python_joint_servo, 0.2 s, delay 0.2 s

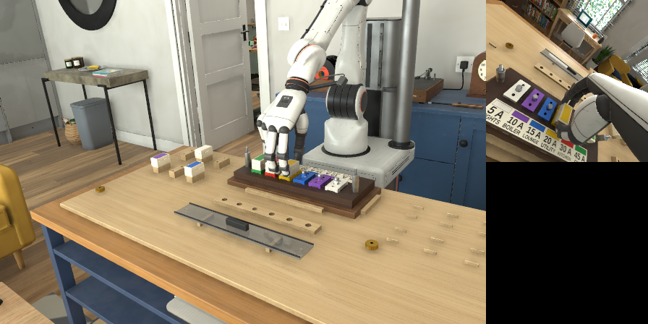R joints -5 -18 136 -15 30 3, 499 47 927, 0 0 -100, 100 0 0, 53, tips 21 28 176, 34 103 178, 9 103 178, -14 61 79, -31 59 72. Torso joints 407. Base. Camera 1372 619 1358, -71 -60 -37, -62 78 -7
arm.servo_j([-0.087, -0.320, 2.375, -0.264, 0.520, 0.058])
arm.gripper.move(0.053)
arm.move_thumb(0.021, 0.028, 0.176)
arm.move_index(0.034, 0.103, 0.178)
arm.move_middle(0.009, 0.103, 0.178)
arm.move_ring(-0.014, 0.061, 0.079)
arm.move_little(-0.031, 0.059, 0.072)
torso.move(0.407)
base.move(0.000, 0.000, 0.000)

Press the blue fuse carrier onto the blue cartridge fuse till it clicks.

arm.servo_j([-0.086, -0.350, 2.334, -0.267, 0.602, 0.014])
arm.gripper.move(0.069)
arm.move_thumb(0.021, 0.021, 0.177)
arm.move_index(0.034, 0.112, 0.178)
arm.move_middle(0.009, 0.112, 0.178)
arm.move_ring(-0.014, 0.058, 0.090)
arm.move_little(-0.031, 0.056, 0.081)
